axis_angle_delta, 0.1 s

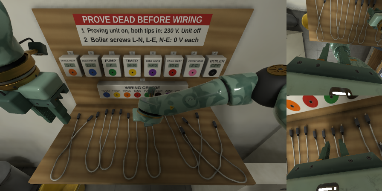R 520 -12 165, 58 4 -82, 8 -100 0, 29. L 345 208 365, 13 -3 -99, -13 -99 2, 31. Base. Head 0 39. Camera 150 1 592, 78 0 -63, 0 -100 0

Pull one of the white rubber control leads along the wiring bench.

right position: 0.7 0.2 -3.1; rotation: 0.40 -0.83 0.38 0.7
left position: 0.0 -0.1 0.0
base: 0.0 0.0 0.0
head: 0.1 -0.1
